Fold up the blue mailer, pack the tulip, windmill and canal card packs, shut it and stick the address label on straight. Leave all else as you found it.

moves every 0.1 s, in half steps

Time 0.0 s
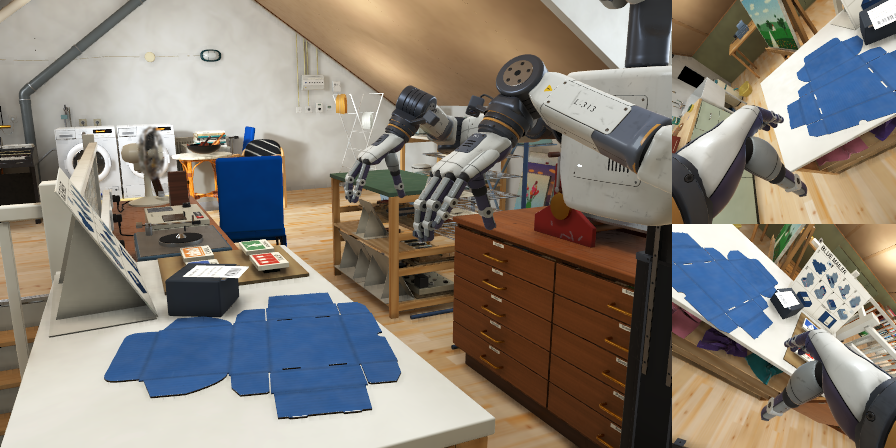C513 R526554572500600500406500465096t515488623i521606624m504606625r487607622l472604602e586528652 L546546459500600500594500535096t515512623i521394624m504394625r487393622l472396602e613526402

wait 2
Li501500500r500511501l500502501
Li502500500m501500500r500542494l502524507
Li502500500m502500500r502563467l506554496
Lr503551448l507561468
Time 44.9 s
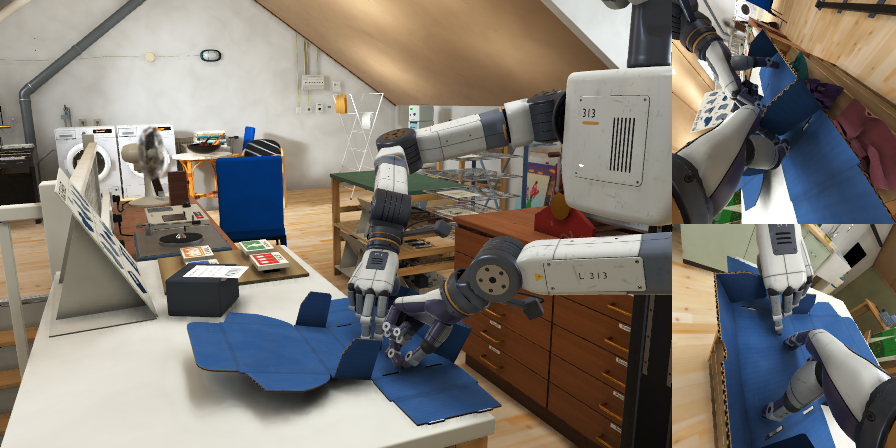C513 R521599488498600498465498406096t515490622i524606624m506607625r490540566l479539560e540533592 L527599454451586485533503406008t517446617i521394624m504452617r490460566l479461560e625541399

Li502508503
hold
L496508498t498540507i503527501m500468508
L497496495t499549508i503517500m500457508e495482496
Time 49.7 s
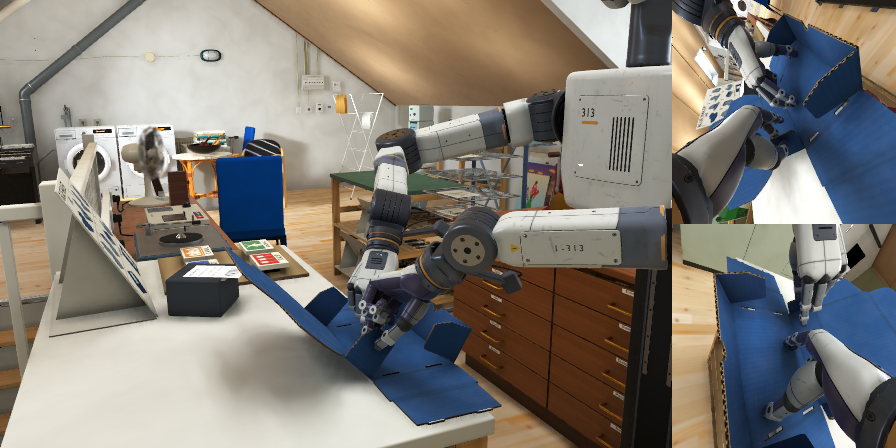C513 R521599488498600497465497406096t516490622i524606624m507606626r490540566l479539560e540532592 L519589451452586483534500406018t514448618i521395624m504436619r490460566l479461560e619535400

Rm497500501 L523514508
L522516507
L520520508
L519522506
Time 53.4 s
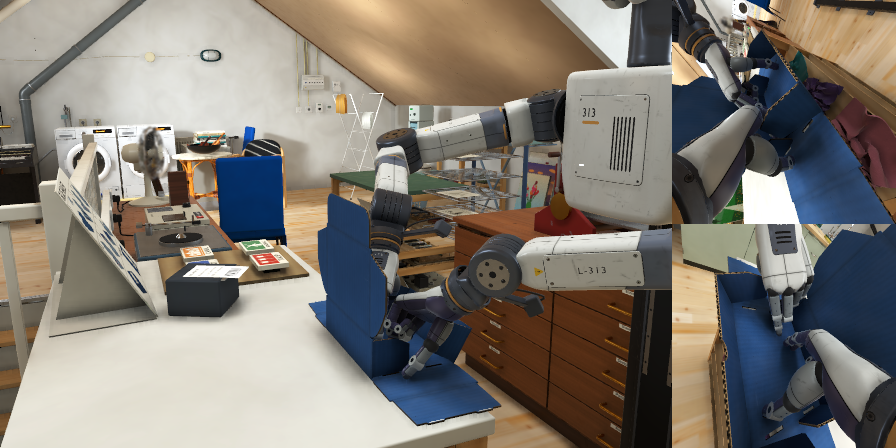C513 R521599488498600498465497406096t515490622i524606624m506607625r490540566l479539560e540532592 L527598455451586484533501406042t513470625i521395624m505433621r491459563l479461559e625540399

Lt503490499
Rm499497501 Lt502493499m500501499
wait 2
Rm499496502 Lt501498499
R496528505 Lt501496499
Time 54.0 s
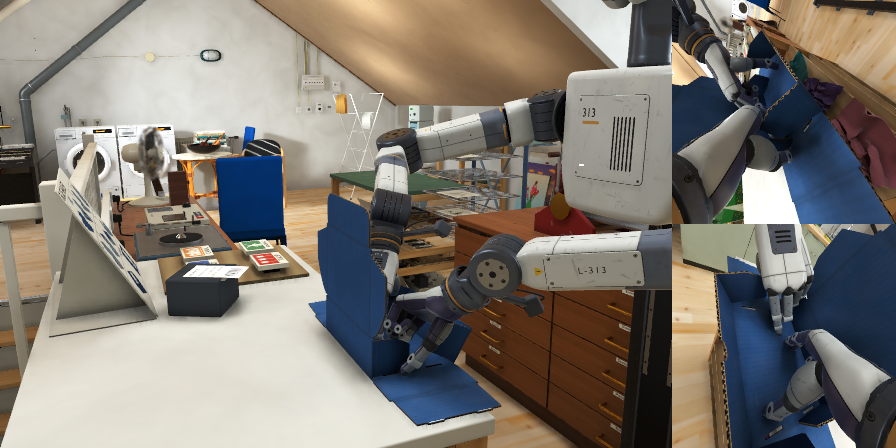C513 R521599488499600498465498406096t515490622i524606624m506607625r490541566l479539560e540532592 L527598455451586483533501406032t515462624i521395624m505435620r491459563l479461559e625540399

R496524505 L494522492t502494498
R496504505 Lt502493497
R495458503 Lt501498499
R497412510503504498500t500499500 L495522489t499503501
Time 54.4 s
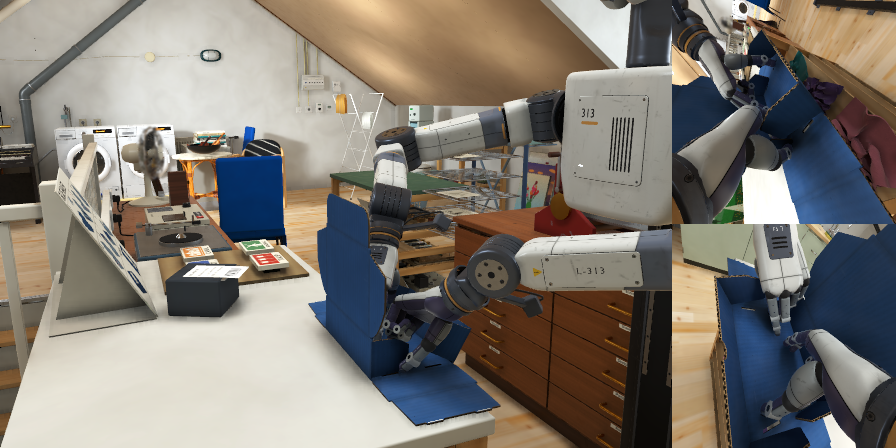C513 R521594489499600499464499407096t518491623i524606624m505604627r490541566l479539560e540531592 L526598455451586484533501406026t516456622i521395624m505435620r491459562l479461559e625540399

R504388527500510500500t498497500m500500499 Lt499505502
R514408558498522501500t497497500m501502498e511454568 Lt499504502
R520438591495534503500t498498500m501503498e527470598 Lt499504502
R526466614492542503500e543484614 Lt499506502
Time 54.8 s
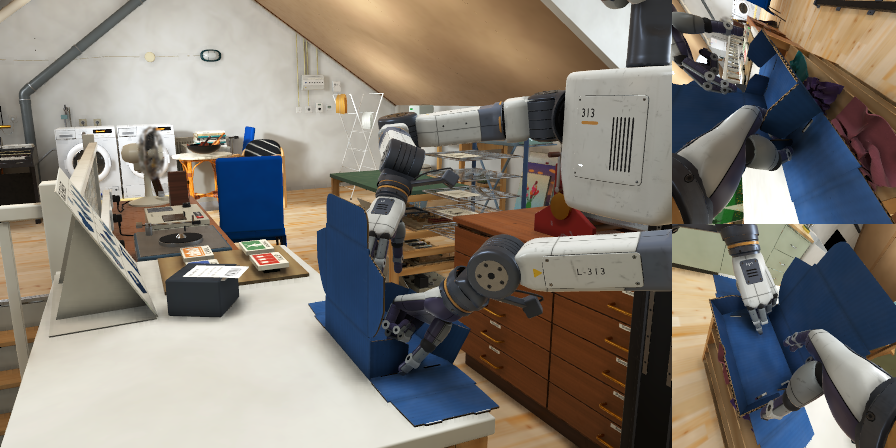C513 R525577503497600497449496414096t515488623i524606624m506606625r490541566l479539560e542522605 L526598454451586484533501406029t515459624i521395624m505435620r491459563l479461559e625540399

R530480623492546503500m500501500
R531484620492546506500 Lt500506501
R530496616490546510500 Lt501504500
R528516603487544516500 Lt502501499
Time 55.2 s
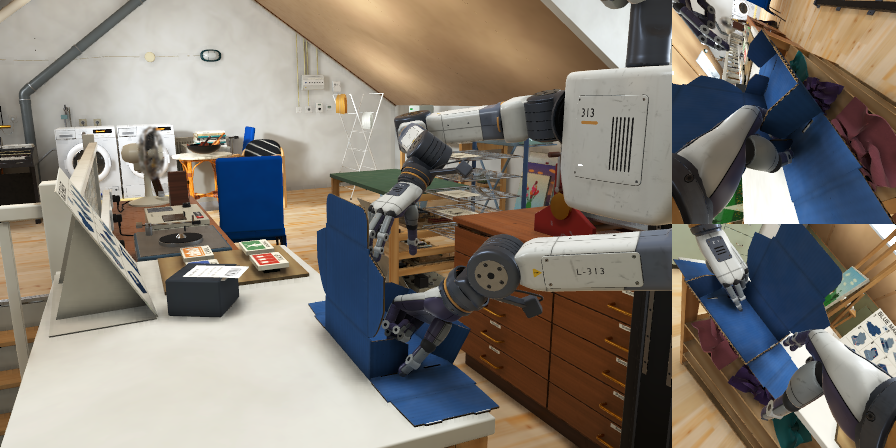C513 R531574527489599491425486435096t515488623i524606624m506606625r490541566l479539560e554522628 L526598454451586484533501406034t514463624i521395624m505435620r491459562l479461559e625540399

R526540582483540524500
R524558559481534533500 Lt502497500
R523566547481532535500 Lt502495501
R521570541479530537500e530556511 Lt502492500
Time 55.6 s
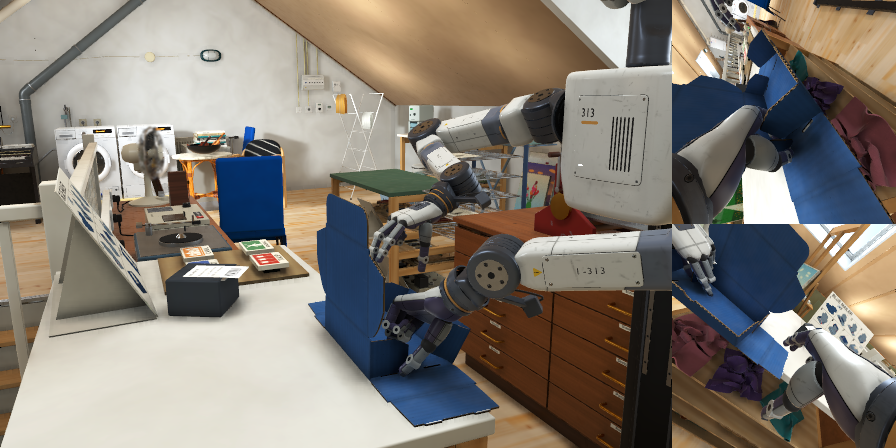C513 R535584539465592484418461458096t515488623i524606624m506606625r490541566l479539560e566530638 L527598454451586483533501406031t514461624i521395624m505435620r491459563l479461559e625540399

R517576535478526542500e520566493 Lt503490499
R512580524479522544500 Lt504492497
R509578513481516543500 Lt504497498
R506566505486512536500
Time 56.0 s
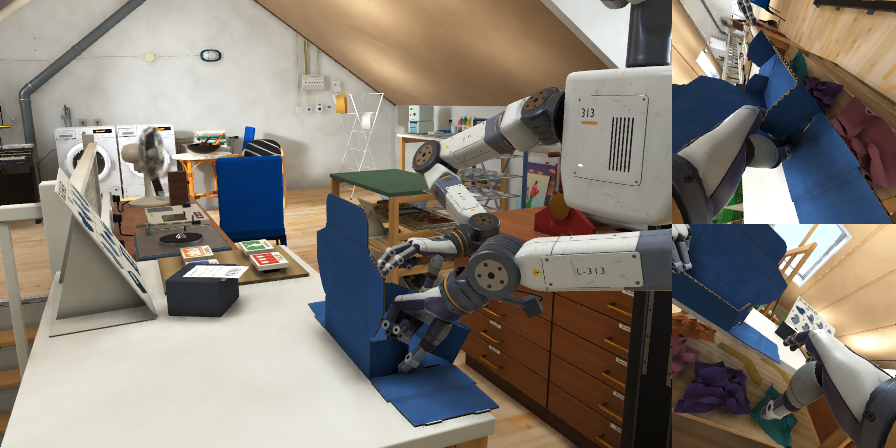C513 R537598544438575479428434477096t515488623i524606624m506606625r490541566l479539560e569544636 L526598454451586483533501406026t516455623i521395624m505435620r491460563l479461559e625540399

R503540500493506522500
hold
hold
R497502500 L499522496
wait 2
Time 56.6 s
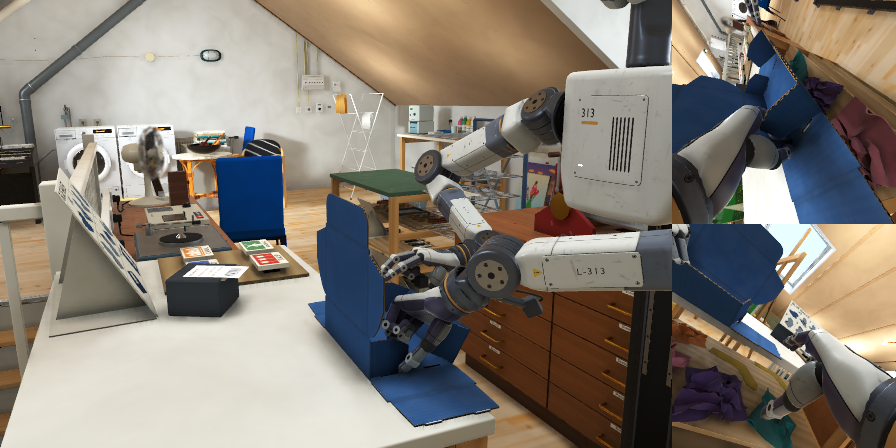C513 R538601544433571479432429479096t515488623i524606624m506606625r490541566l479539560e570550633 L526598454451585483533501406026t516455622i521395624m505435620r491460563l479461559e625540399

R496502498500500500500
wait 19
R498536497500500503500
R498568497497500507500
R498590497497500510500e502550464
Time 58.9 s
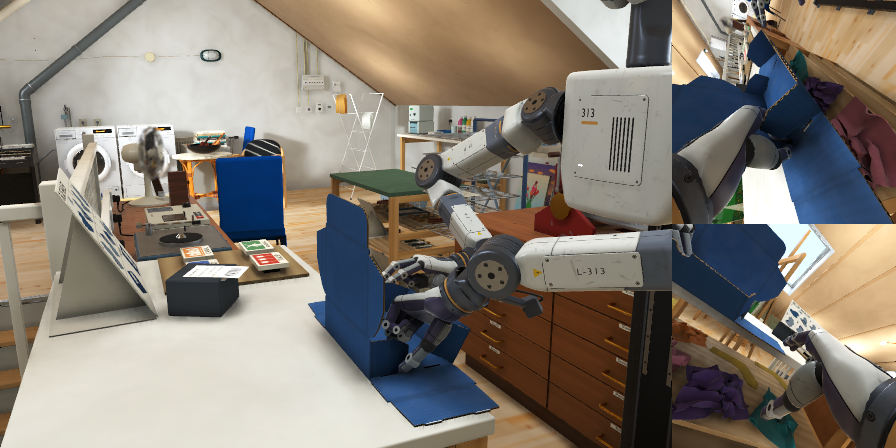C513 R537607544431569478434428480096t515488623i524606624m506606625r490541566l479539560e571554631 L526598454451585484533501406026t516455622i521395624m505435620r491460563l479461559e625540399

R494586495497502510500e501548460
R476570490497502510500e498542460
R457552484499502508500e494532463
R435530477499500508500e486520466
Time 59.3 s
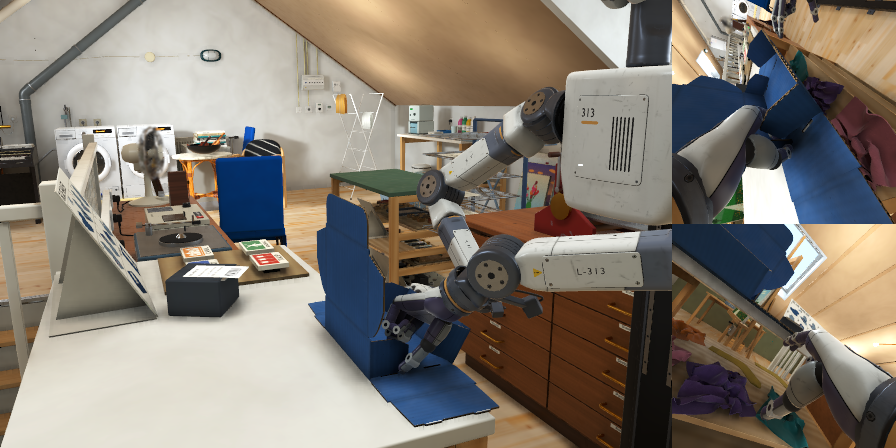C513 R533621542426563477439422482096t515488623i524606624m506606625r490541566l479539560e570562623 L526598454451585483533501406026t516455622i521395624m505435620r491460563l479461559e625540399

R430510476499500508500e483506473
R446480489e485488496
R475454503e489470520
R493430507496496498500
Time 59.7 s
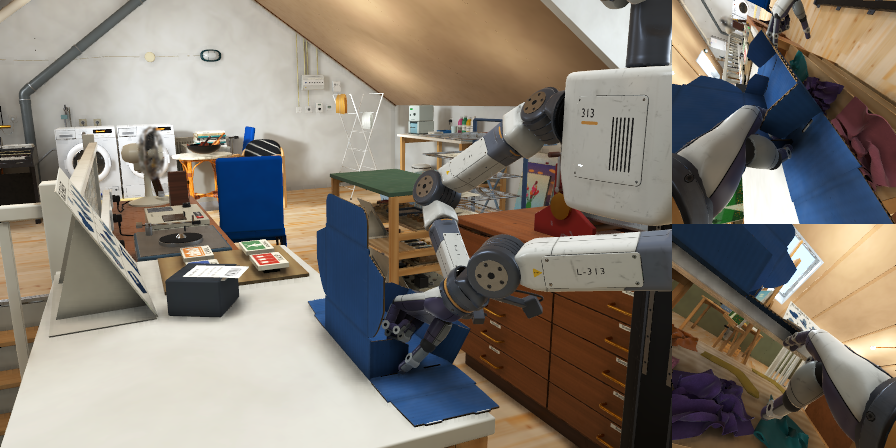C513 R524620539424560477443420483096t515488623i524606624m506606625r490541566l479539560e567561622 L526598454451585484533501406026t516455622i521395624m505435620r491460563l479461559e625540399

R497420500493490497500
R501414484488488496500
R507414468485486496500 Lt500507502
R513420452482490495500e487478502 Lt499513503i501500500
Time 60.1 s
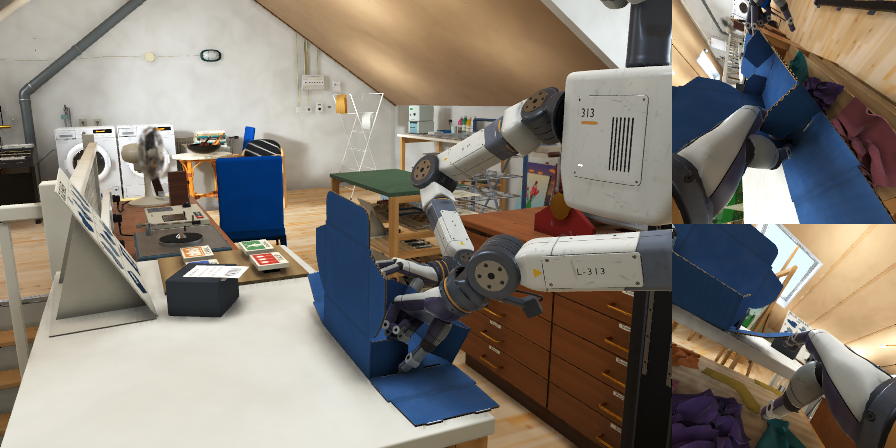C513 R525601537427560467442420484096t515488623i524605624m506606625r490541566l479539560e567552629 L526598454451586484533501406026t517455622i520394624m505435620r491460563l479461559e625540399

R516432440483494497500 Lt498517504i502500500
R520446427486502498500i500502500 Lt498517503i504499500
R522462423489508498500 Lt500512502
R524474422494514499500e480556419 Lt502504500i505497499
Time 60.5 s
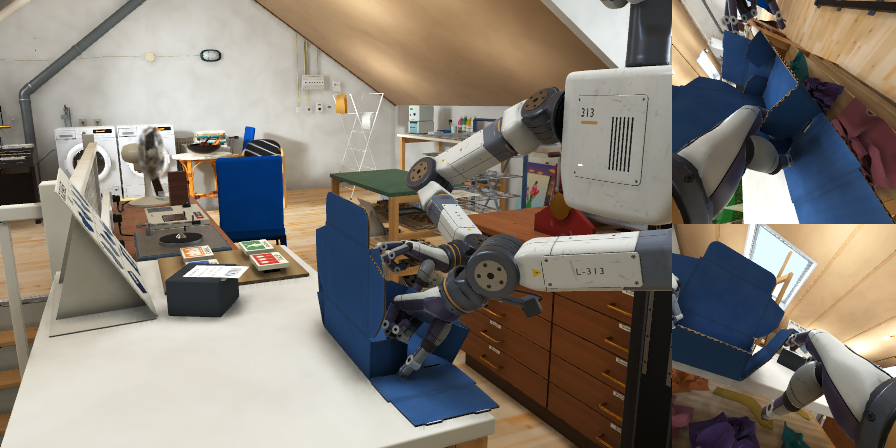C513 R529589524428557461440420493096t515488623i523606624m506606625r490541566l479539560e564555622 L526598455451586484533501406039t513469625i522395624m505435620r491460563l479461559e625540399

R522482423499518498500e482558408
R513490432503518500500e486550410
R508498445506514501500e492538425 Lt503500500i497500500
R501502467 Lt503498500i495501500
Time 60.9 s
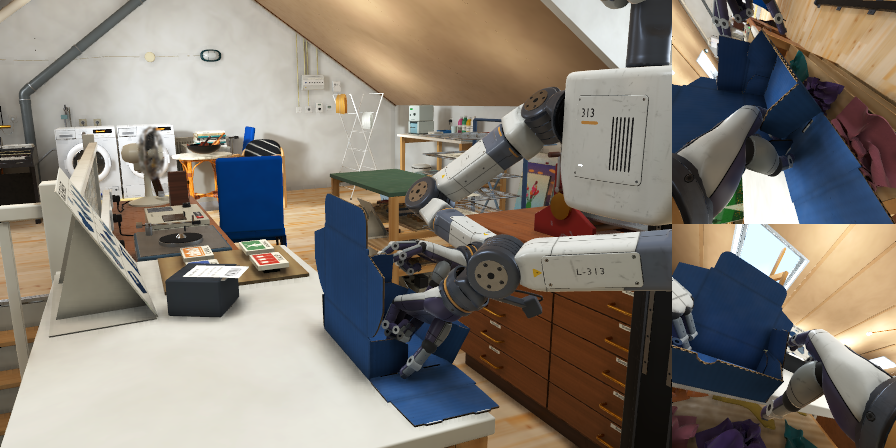C513 R532587511424557470440420499096t515488623i523606624m506606625r490541566l479539560e561565605 L526598454451585484533501406040t513469625i523394624m505435620r491460563l479461559e625540399

Lt503496500i493501500
Ri502500500 Lt503495500i495502500
R496502498502500499500i503499500 Li500501500
Li503499500
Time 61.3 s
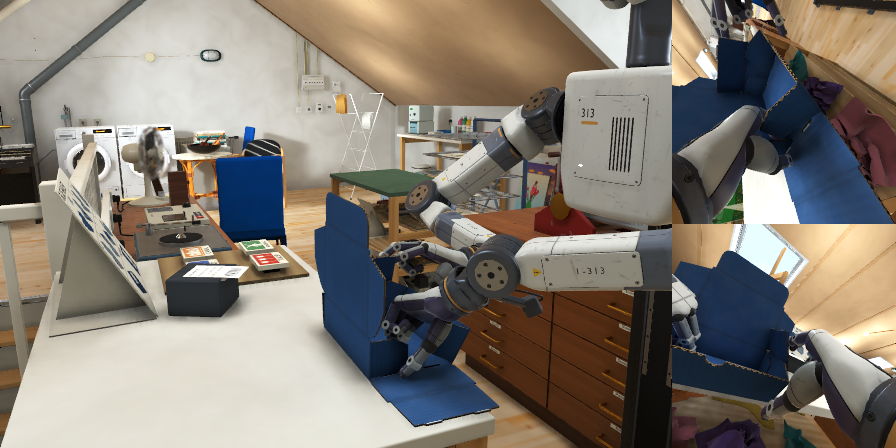C513 R533586510424558471440420500096t515488623i523607624m506606625r490541566l479539560e560566603 L526598454451586483534501406037t513468625i517396624m505435620r491460563l479461559e625540399

Ri503498500
Rt503518502i502492503
Rt504531502
Rt504538502
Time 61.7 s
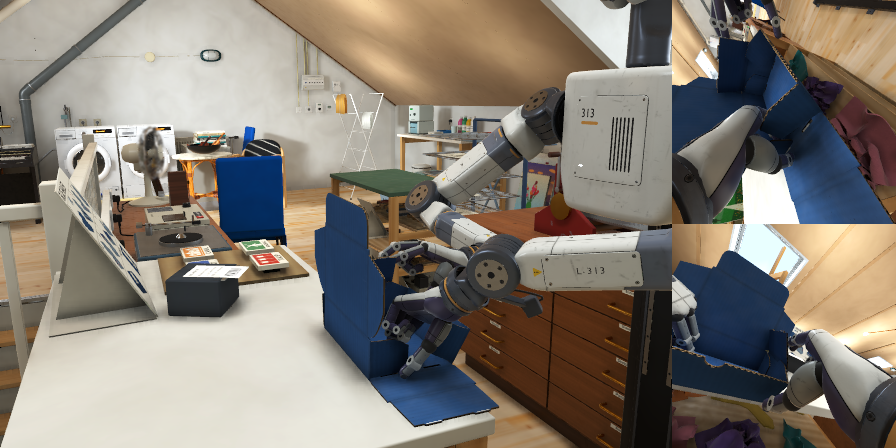C513 R532586510424558471440420500086t517504625i523603625m506606625r490541566l479539560e560566603 L526598454451586483534501406038t513468625i520394624m505435620r491460563l479461559e625540399

Rt503528500
Rt502524499
Rt502524497
Rt502526494
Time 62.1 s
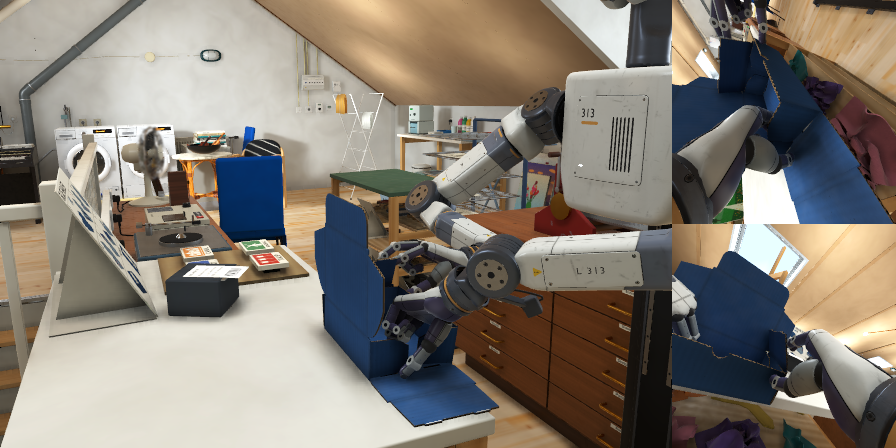C513 R533586510424558471440420500054t520535625i524602625m506606625r490541566l479539560e560566603 L526598454451586483534501406038t513467625i520394624m505435620r491460563l479461559e625540399

Rt503530489
Rt501520491
Rt499503497
Rt498484506
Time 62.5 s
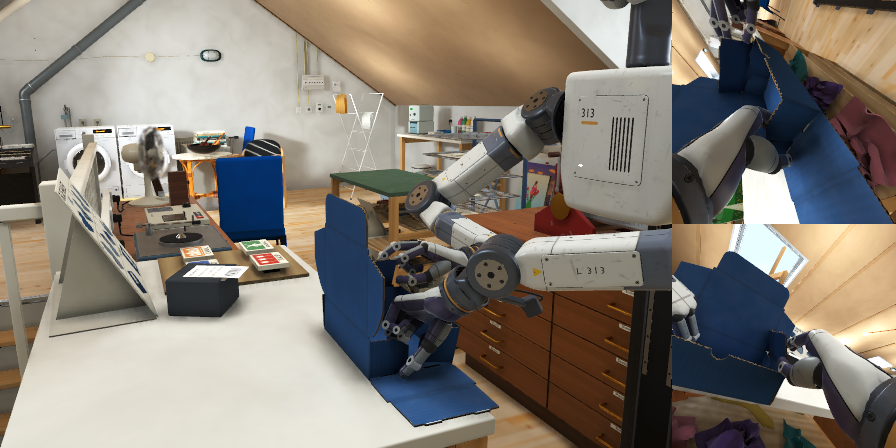C513 R532586510424558471440420500028t522561616i524602626m506606625r490541566l479539560e560566603 L526598454451586483534501406038t513467625i520394624m505435620r491460563l479461559e625540399

Rt499479508
Rt500483506
Rt499480505
R497510495t497475505
